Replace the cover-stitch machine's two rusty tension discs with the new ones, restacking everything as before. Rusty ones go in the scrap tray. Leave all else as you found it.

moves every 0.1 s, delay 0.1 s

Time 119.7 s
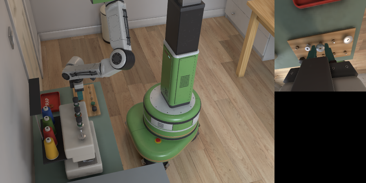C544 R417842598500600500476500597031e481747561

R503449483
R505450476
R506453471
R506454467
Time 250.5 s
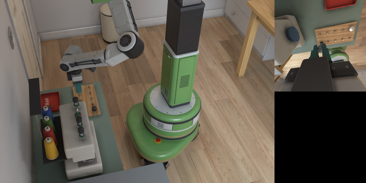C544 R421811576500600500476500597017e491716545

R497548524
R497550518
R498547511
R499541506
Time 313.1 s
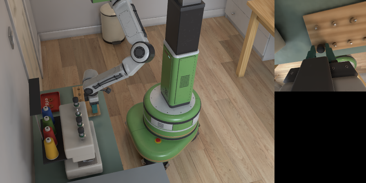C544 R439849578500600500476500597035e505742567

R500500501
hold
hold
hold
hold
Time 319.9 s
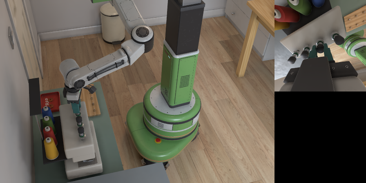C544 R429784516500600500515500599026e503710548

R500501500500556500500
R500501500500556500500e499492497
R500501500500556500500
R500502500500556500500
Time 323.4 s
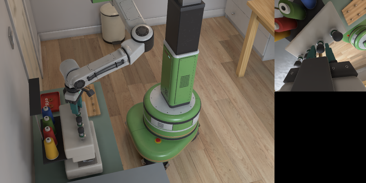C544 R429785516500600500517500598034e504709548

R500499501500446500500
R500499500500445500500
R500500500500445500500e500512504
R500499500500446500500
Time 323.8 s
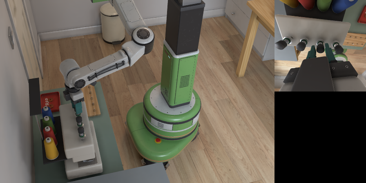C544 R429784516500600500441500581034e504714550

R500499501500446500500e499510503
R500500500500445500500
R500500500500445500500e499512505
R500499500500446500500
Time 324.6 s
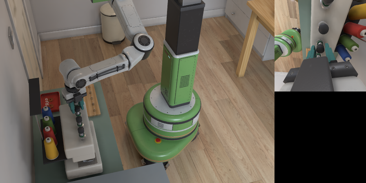C544 R429784516500600500421500439034e503724554

R500499501500445500500
R500499500500447500500
R500500500499454500500e496513506
R500500500499463500500
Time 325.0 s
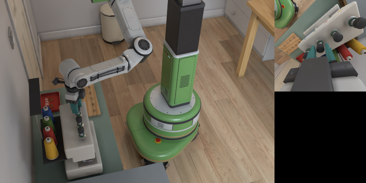C544 R429784516500600500488500401034e501731557

R501499500500478500500
R500500500
R500500500500499500500
hold
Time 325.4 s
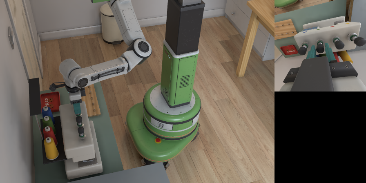C544 R429784516500600500524500403034e500734558

R500500500500500500466
hold
hold
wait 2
R500499500
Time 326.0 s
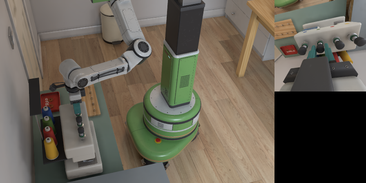C544 R429784516500600500524500403027e500734558

hold
hold
R500499500500515500500
R500499500500530500500e504489495
R500499500500542500500
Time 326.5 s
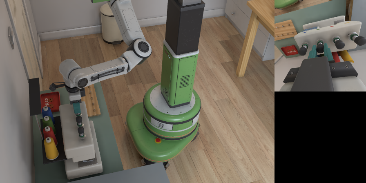C544 R429784516500600500516500401026e500734558

R500499500500549500500e505484493
R501499500500553500500
R501499500500553500500e504483492
R501499500500553500500
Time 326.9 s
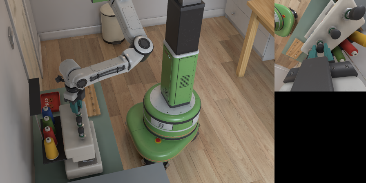C544 R429784516500600500450500414026e502727555

R501499500500554500500
R500499499500554500500e502485494
R500499499500554500500
R500500499500553500500
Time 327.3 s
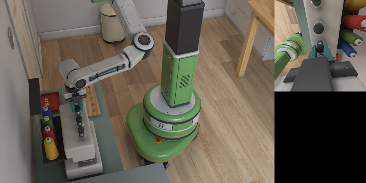C544 R429784516500600500403500475026e503721553

R500500499500553500500e502486495
R500500499500554500500
R500500499500554500500
R500500499500554500500e501488496
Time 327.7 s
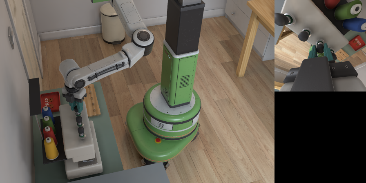C544 R429784516501600500414500551026e503716550

R500500499500554500500
R500500499500553500500
R500500499500553500500e500490497
R500500499500554500500
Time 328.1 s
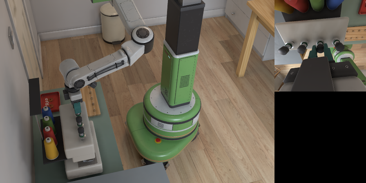C544 R429784516500600500475500597026e503711549

R500500499501554500500
R500500499500554500500e499491497
R500500499500553500500
R500500499500553500500
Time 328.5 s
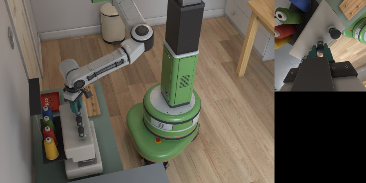C544 R429784516500600500551500586026e503707548

R500500499500554500500e498492497
R500500500500554500500
R500500500500554499500
R500500500500554499500e497492497
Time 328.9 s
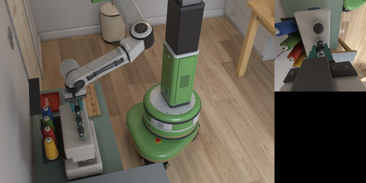C544 R429784516500600500597500524026e503704547

R500500500500552500500
R500500500500546500500
R500500500500537499500
R500500500500521500500
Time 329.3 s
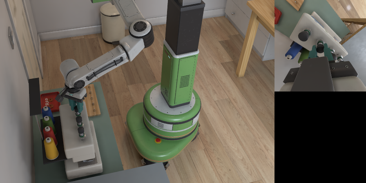C544 R429784516500600500588500452026e503702546

R500500500500508500500
hold
hold
R500500500500499499510
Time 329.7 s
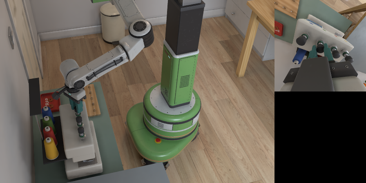C544 R429784516500600500577500436026e502702546

R500500500500499500508
hold
hold
hold
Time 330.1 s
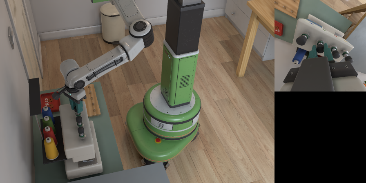C544 R429784516500600500577500437028e502702546

hold
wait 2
R500499500500486500500e499498499
R500499500500471500500
R500500500500458500500
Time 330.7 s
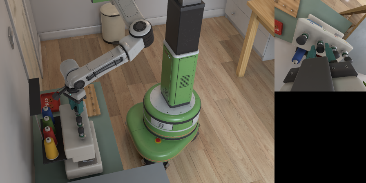C544 R429784516500600500582500443034e502702546

R500500500500451500500e500505501
R500500500500447499500
R500500500500446499500
R500500501500446500500e501506502
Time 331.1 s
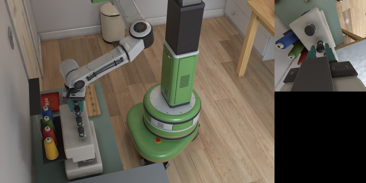C544 R429784516500600500600500507034e503703546

R500499500500447500500
R500500500500447500500
R500500501500446500500
R500499501500446500500e501506502
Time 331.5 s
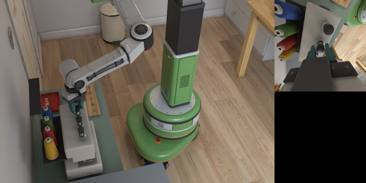C544 R429785516500600500565500576034e503707547

R500500500500446500500
R500500499500446500500
R500500500500447500500e500509503
R501500501500447499500
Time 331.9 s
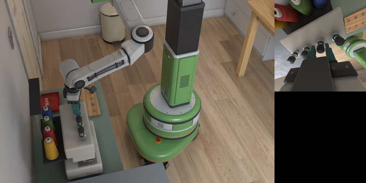C544 R429785516500600500491500600034e504711549

R500499500500446500500
R500500500500446500500e501510504
R500499500500446500500
R500500501500447500500
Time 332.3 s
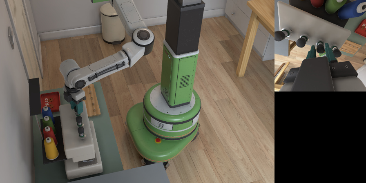C544 R429784516500600500423500564034e504715550

R500500501500447500500e499511504
R500500500500446500500
R500499500500446500500
R500500500500446500500e498513505
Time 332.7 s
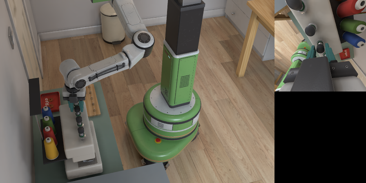C544 R429784516500600500400500491034e503720552

R500500500500447500500
R500500500500447500500
R500500501500446500500e497514506
R500499500500446500500
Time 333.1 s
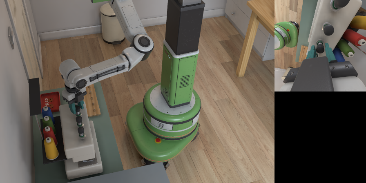C544 R429785516500600500436500423034e502726555

R500499500500448500500
R500500500500454500500e496512506
R500500500500463500500
R500500500500479500500
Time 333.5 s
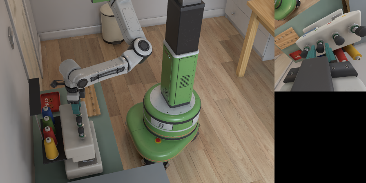C544 R429784516500600500506500400034e501732558

hold
R500500500500499499500
hold
hold
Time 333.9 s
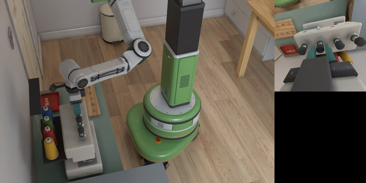C544 R429785516500600500524500403034e500733558

R500499501500500500466
hold
hold
hold
